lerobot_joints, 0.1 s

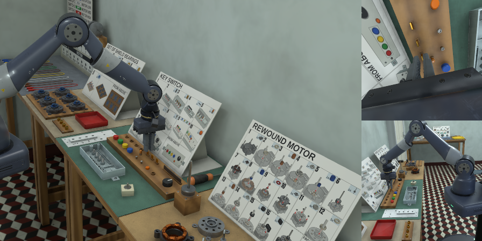R joints 33 57 67 0 56 -108, 525 -299 57, 0 0 -100, -97 26 0, 10. Torso joints 512. Base. Camera -453 -1259 747, 71 59 -38, 66 -75 8
{"j1.pos": 32.7, "j2.pos": 56.7, "j3.pos": 66.9, "j4.pos": 0.0, "j5.pos": 56.2, "j6.pos": -107.5, "grip.pos": 9, "t1.pos": 511.5, "forward.pos": 0.0, "left.pos": 0.0, "turn_left.pos": 0.0}

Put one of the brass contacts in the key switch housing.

{"j1.pos": 32.8, "j2.pos": 57.7, "j3.pos": 67.0, "j4.pos": 0.0, "j5.pos": 55.1, "j6.pos": -107.6, "grip.pos": 9, "t1.pos": 511.5, "forward.pos": -0.2, "left.pos": -0.2, "turn_left.pos": 0.0}
